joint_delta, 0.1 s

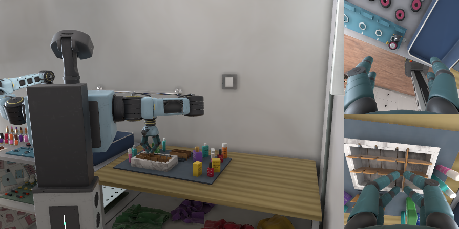R joints 83 73 -95 123 82 -82 -20, 392 -275 85, 0 0 -100, 33 94 0, 6, tips 19 -11 130, 19 11 131, -19 11 131, -19 -11 131. L joints 110 53 -99 89 -78 98 -54, 508 286 254, 0 0 -100, 0 -100 0, 112, tips 19 66 131, 19 -66 131, -19 -66 131, -19 66 131. Torso joints 660. Base. Camera -1180 -402 599, 98 1 -20, 0 -100 -2

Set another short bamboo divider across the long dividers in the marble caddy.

R511525518432529485174501t500500500i500500500m500500500r500500500 L500499500499500500500500 B500500500
